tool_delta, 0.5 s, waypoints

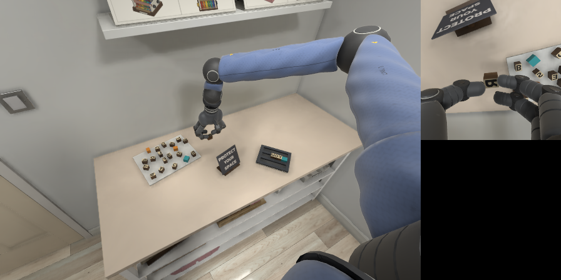R -7 655 703, -6 98 17, -95 0 -32, 15, tips 0 -21 159, 15 19 161, -15 16 159. Camera 808, 0 70 71, 100 0 0

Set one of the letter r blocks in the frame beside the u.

R558345471495501456485t500503498i500495498m500501500
